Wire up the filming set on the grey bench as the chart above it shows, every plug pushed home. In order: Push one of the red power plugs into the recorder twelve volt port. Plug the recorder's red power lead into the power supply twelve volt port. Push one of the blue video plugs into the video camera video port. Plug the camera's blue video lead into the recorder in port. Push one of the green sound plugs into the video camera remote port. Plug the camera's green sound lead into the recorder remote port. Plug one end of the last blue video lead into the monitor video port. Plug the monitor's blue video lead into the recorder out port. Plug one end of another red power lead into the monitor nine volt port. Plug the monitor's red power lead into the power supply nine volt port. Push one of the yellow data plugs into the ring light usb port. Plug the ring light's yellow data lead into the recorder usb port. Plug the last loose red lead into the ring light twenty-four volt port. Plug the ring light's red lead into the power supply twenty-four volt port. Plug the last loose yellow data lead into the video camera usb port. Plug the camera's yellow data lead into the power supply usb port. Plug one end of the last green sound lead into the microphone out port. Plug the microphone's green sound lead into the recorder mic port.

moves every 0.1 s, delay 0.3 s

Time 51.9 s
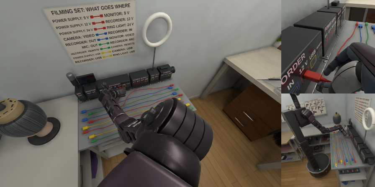C552 R468656383481577561594497533007t513526605i513554605m506537561r492534553l482533549e495616295 E441552

R505481487t500501500
R510477482t500497500i500504500
R523479485
R537484493
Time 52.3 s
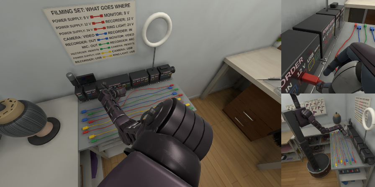C552 R469654382481577561594497533007t513525605i513553605m506537562r492534555l482533550e495616293 E441552

R546490502e521509489
R550493507t500499500e518507491
R551495508e521506495
R551495508
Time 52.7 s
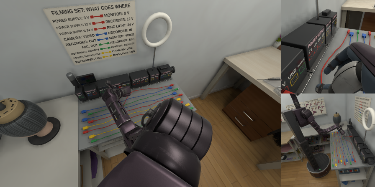C552 R481645378481577561594497533011t513523605i513556605m506537562r492534555l482533550e501620286 E441552

R552495508
R551496508
R550495508
R549495508e533499505
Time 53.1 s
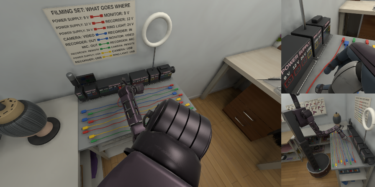C552 R502643382481577561594497533012t513522605i513557605m506537562r492534555l482533550e511623284 E441552

R550495508e535498506
R550495508e534497506
R550495508e532495506
R551495508e532493506
